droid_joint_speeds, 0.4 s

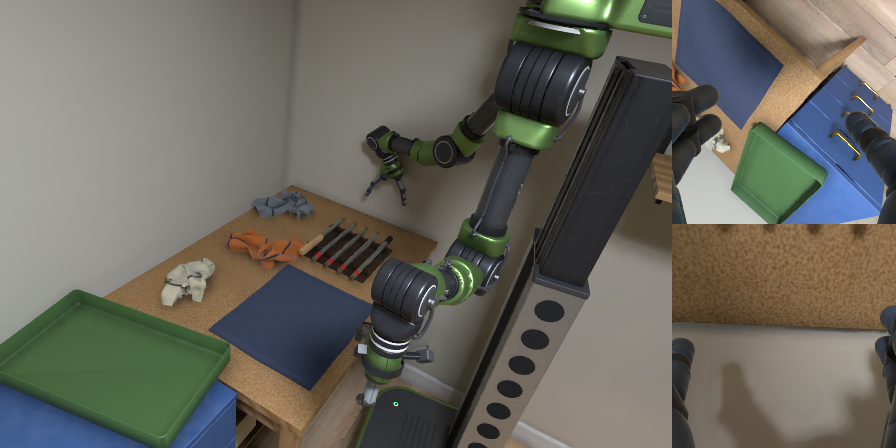R joints 32 20 61 -22 -115 -35, 425 -486 134, 0 0 -100, 100 0 0, 126, tips 0 -75 146, 12 74 147, -12 74 147. L joints 73 -3 120 -3 -107 -141, 211 500 306, 26 -44 -86, -29 82 -50, 89, tips 0 53 146, 12 -53 147, -12 -53 147. Torso joints 845. Base. Camera 129 1057 939, 25 -81 -52, -92 -37 13

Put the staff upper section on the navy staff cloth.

[0.02, -0.02, 0.04, 0.00, 0.00, -0.02, 0.00, 0.000, 0.000, 0.000, 0.000, 0.000, 0.000, 0.000, 0.000, 0.000, 0.03, -0.02, 0.03, 0.01, 0.00, -0.02, 0.29, 0.000, 0.000, 0.000, 0.000, 0.000, 0.000, 0.000, 0.000, 0.000, 0.000, 0.194, 0.119, 0.000]
